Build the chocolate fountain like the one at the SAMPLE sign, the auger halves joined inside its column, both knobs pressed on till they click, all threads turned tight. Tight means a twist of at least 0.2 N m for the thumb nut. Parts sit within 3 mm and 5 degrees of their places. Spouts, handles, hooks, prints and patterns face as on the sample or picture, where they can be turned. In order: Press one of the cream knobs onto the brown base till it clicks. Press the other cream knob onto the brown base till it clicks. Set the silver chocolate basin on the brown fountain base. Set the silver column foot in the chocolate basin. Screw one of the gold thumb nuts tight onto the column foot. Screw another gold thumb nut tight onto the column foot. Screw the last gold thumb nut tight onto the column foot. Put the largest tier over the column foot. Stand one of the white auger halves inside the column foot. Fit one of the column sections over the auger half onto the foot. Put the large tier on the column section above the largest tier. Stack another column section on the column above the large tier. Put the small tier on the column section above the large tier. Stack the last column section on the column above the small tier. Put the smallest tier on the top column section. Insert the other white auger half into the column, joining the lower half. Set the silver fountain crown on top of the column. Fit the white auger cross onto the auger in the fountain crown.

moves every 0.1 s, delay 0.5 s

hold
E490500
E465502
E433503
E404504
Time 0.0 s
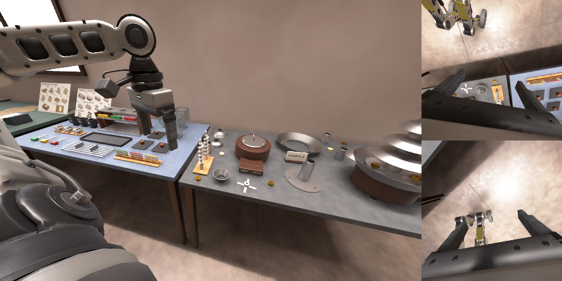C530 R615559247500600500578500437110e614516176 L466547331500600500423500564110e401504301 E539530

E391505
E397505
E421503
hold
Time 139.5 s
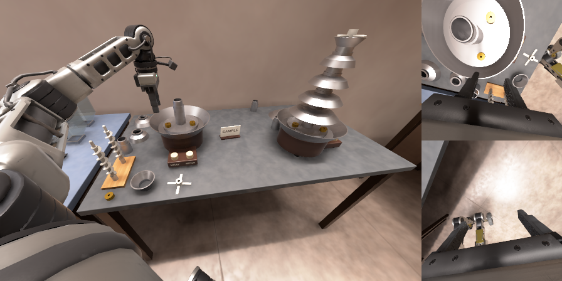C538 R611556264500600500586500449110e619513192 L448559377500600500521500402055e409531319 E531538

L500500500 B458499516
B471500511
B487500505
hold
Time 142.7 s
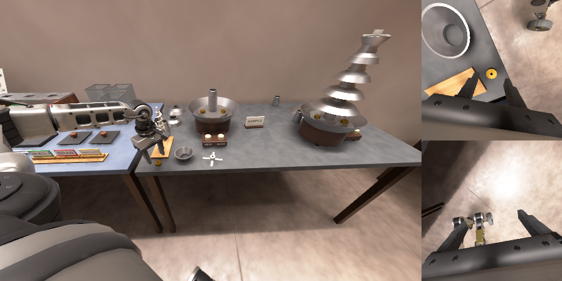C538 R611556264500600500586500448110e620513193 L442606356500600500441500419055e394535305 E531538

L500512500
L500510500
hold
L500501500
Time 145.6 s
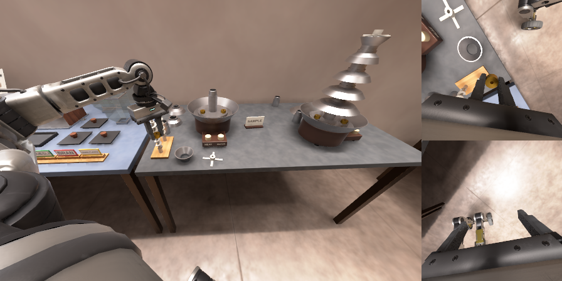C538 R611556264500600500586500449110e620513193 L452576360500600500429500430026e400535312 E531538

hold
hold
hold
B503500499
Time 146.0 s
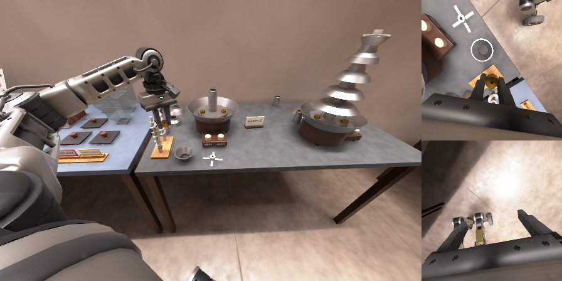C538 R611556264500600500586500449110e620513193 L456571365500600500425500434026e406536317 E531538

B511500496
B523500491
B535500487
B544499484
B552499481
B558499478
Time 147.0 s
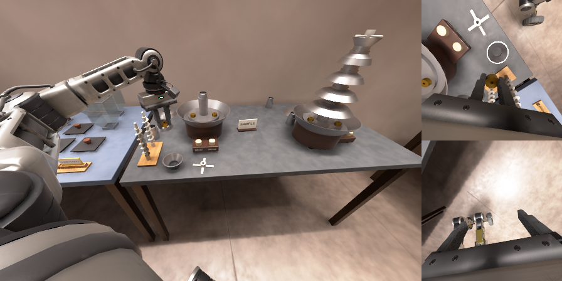C538 R611556264500600500586500448110e622513195 L456571365500600500425500434026e408536320 E531538

R500500499 B555499479
B548499482
B540499485
R499499500 B530500488
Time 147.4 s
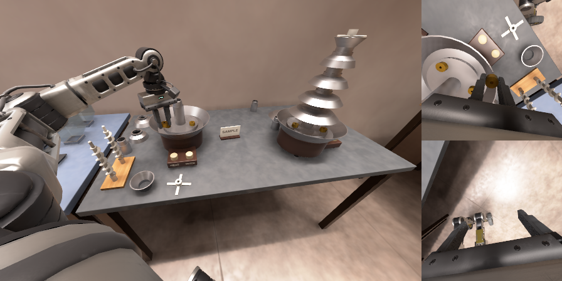C538 R611556264500600500586500448110e622513195 L456571365500600500425500434026e408536321 E531538

R499499500 B518500493
hold
hold
hold
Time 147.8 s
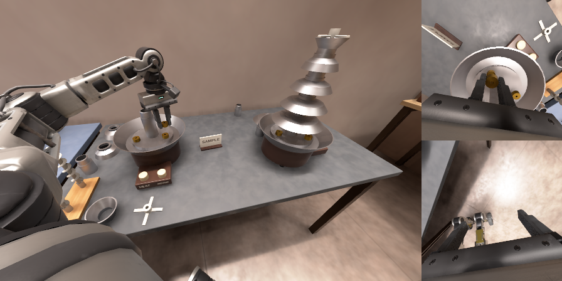C538 R611556264500600500586500449110e621513194 L456571365500600500425500434026e407536319 E531538

hold
hold
hold
L493501512500499500500
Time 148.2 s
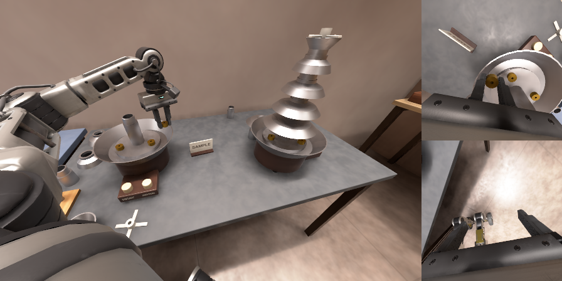C538 R611556264500600500586500449110e620513193 L456571365500600500425500434026e406536317 E531538

L486502524500498500500
L477502533500497500500
L469501535501497500500
L461498529501495500500
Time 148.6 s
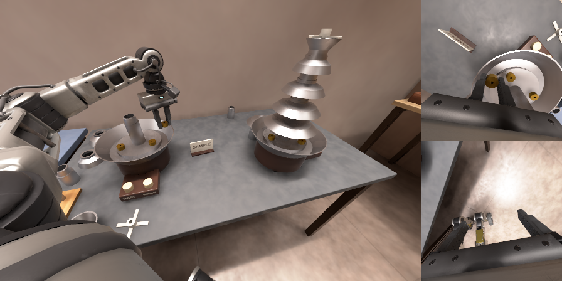C538 R611556264500600500586500449110e620513193 L456571365500600500425500434026e406536317 E531538

L456496518501494500500
L455496500501494500500
L458500486500494500500
L473510485500496501500
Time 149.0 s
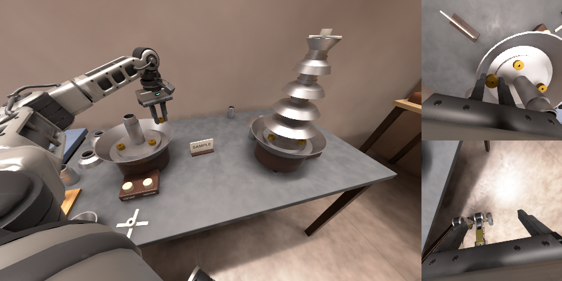C538 R611556264500600500586500449110e620513193 L444572379500600500428500430026e408536319 E531538

L489518490500498500500
L497514495
hold
L500500500
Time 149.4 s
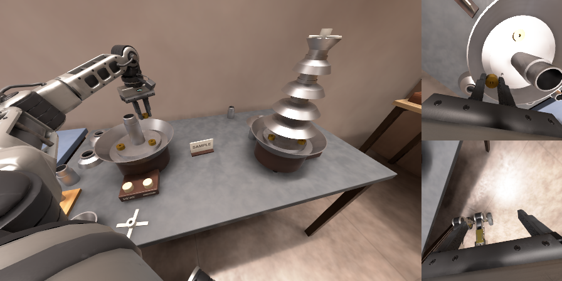C538 R611556264500600500586500448110e620513193 L426572378500600500435501424026e402535314 E531538

hold
L500502500
L500509500500500501500
L499517500
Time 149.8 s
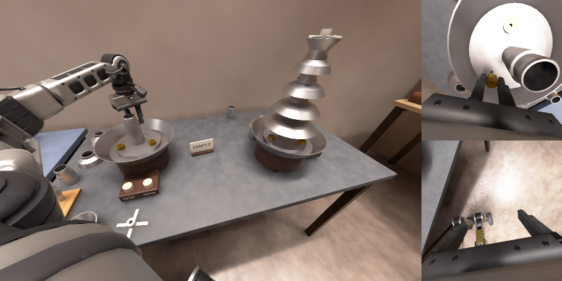C538 R611556264500600500586500448110e620513193 L424577376501600500436501423026e398535310 E531538

L500518501
L500514500
L500510500
L500508500
L500505500
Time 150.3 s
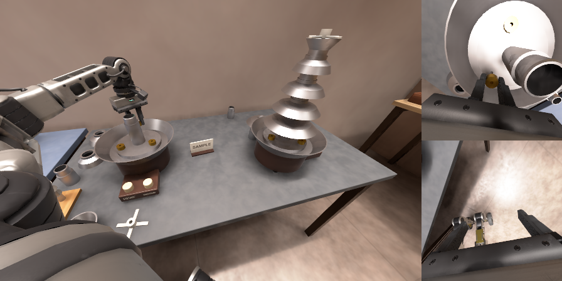C538 R611556264500600500586500449110e620513193 L424581376499600500436500423026e398535310 E531538

hold
hold
L500501500500517500500
L500501500500534500500
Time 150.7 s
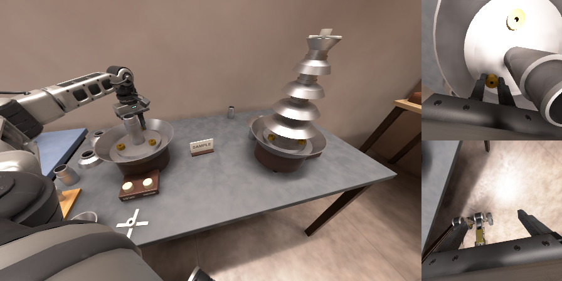C538 R611556264500600500586500449110e620513193 L424586377500600500436500423026e398536309 E531538

L500501500500540500500
L500501500500538500510
L500501500500524500503
hold
L502500501
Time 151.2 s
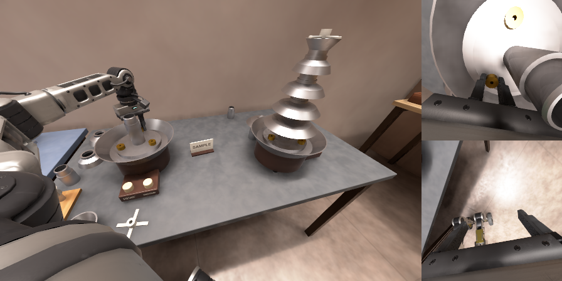C538 R611556264500600500586500449110e620513193 L424586377500600500419500442026e398536309 E531538

L504500502
L502500507
L500500512
L496499509
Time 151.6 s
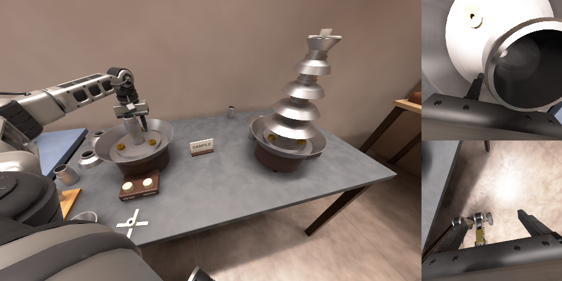C538 R611556264500600500586500448110e620513193 L424586377500600500403500474029e398536309 E531538

L493499500
L496499487
L503500478
L506500483
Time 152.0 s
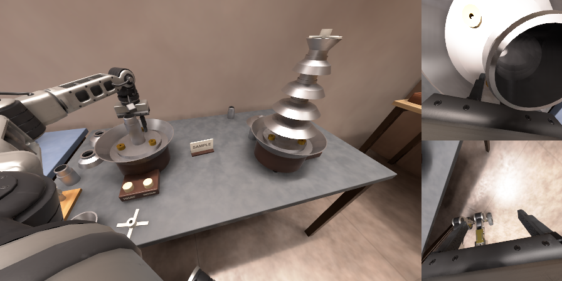C538 R611556264500600500586500448110e620513193 L424586378499600500404499474029e400537311 E531538

L507500497
L504500513
L497500522
L494500516
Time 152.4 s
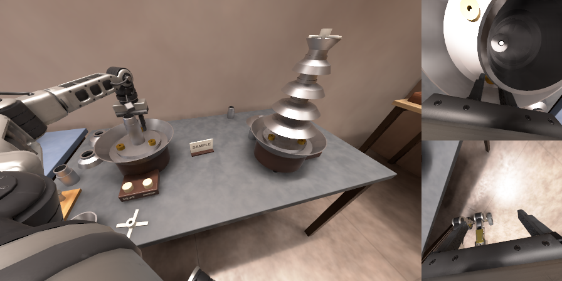C538 R611556264500600500586500448110e620513193 L424586375500600501403500474029e396535308 E531538

L492500503
L496500487
L503500478
L506500483
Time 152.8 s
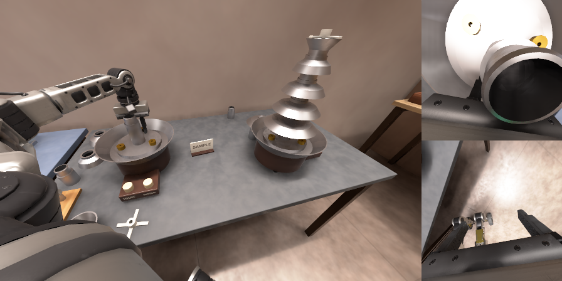C538 R611556264500600500586500448110e620513193 L424586377499600500404499474029e399537311 E531538

L507500496
L504500513
L497500522
L494500516
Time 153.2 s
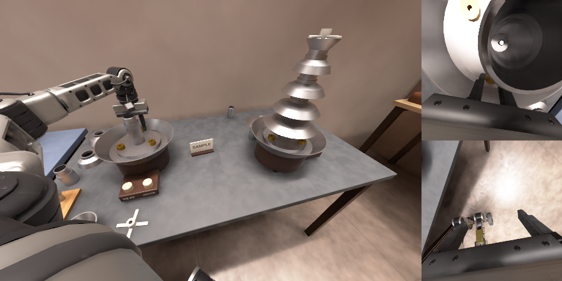C538 R611556264500600500586500449110e620513193 L424586375500600501403501474029e396535308 E531538

L491500503
L496500487
L502500477
L506500483
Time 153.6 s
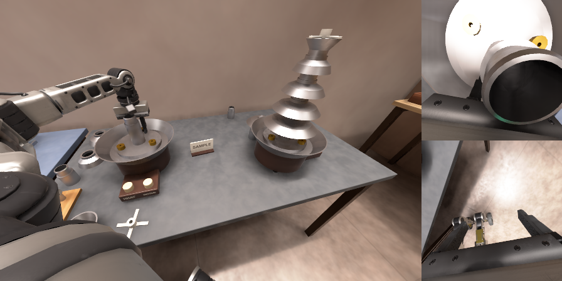C538 R611556264500600500586500448110e620513193 L424586378499600500404499474029e399537311 E531538

L507500497499500501500
L503500513
L496500522
L493500516
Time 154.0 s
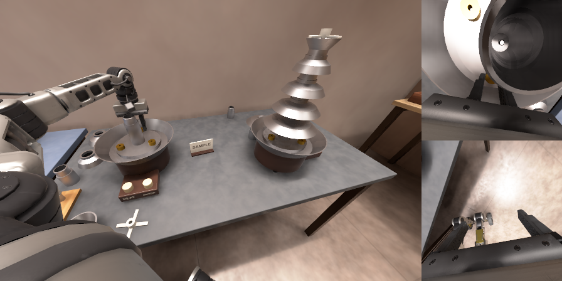C538 R611556264500600500586500449110e620513193 L423586376500600501403501474029e396535307 E531538

L492500503
L496499487
L503500477
L506500483
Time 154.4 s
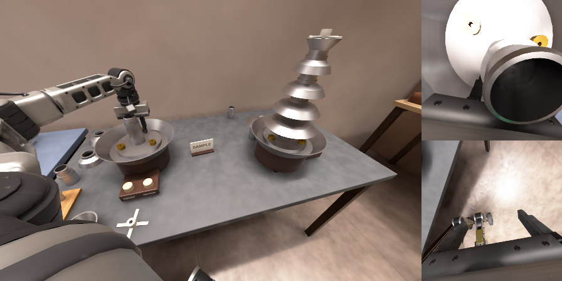C538 R611556264500600500586500448110e620513193 L424586377499600500403499474029e399537311 E531538

L508500497
L503500513
L497500522e513503516
L493500516
